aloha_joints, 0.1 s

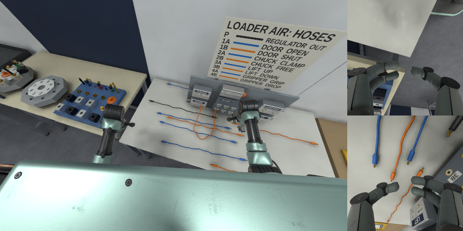R joints 9 18 91 3 -96 -12, 474 -402 89, 4 -25 -97, 98 18 0, 22, tips 0 -20 130, 12 19 131, -12 19 130. L joints -7 11 117 -4 -110 2, 371 339 126, -1 26 -97, -100 -3 0, 22, tips 0 20 129, 12 -19 130, -12 -19 131. Torso joints 862. Base. Camera 120 4 787, 50 3 -87, 6 -100 0
[-0.115, 0.199, 2.033, -0.067, -1.926, 0.027, 0.17, 0.000, 0.020, 0.129, 0.012, -0.019, 0.130, -0.012, -0.019, 0.131, 0.150, 0.311, 1.583, 0.061, -1.682, -0.213, 0.17, 0.000, -0.020, 0.130, 0.012, 0.019, 0.131, -0.012, 0.019, 0.130, 0.862, 0.000, 0.000, 0.000]

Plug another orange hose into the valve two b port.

[-0.115, 0.199, 2.033, -0.067, -1.926, 0.027, 0.17, 0.000, 0.021, 0.129, 0.012, -0.020, 0.131, -0.012, -0.019, 0.131, 0.132, 0.385, 1.569, 0.121, -1.719, 0.050, 0.18, 0.000, -0.020, 0.130, 0.012, 0.019, 0.131, -0.012, 0.019, 0.131, 0.862, 0.000, 0.000, 0.000]
